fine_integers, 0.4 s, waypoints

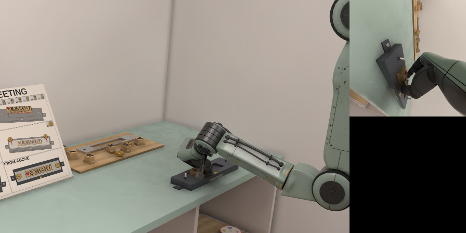R 528 -93 38, 3 -76 -65, 100 4 0, 15, tips 19 32 149, 20 79 150, 8 53 77, -13 51 68. Base. Camera -299 1103 585, 60 -75 -26, -76 -64 8
52820,-9319,3821,16686,17311,-7702,1498,1919,3209,14855,2029,7914,15035,834,5322,7656,-1331,5078,6795,0,0,0

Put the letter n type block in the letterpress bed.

53902,-8563,7298,16520,17443,-7615,2693,1925,2388,14837,1942,8769,14935,834,5220,8802,-1325,4819,7860,-24,-1,-2
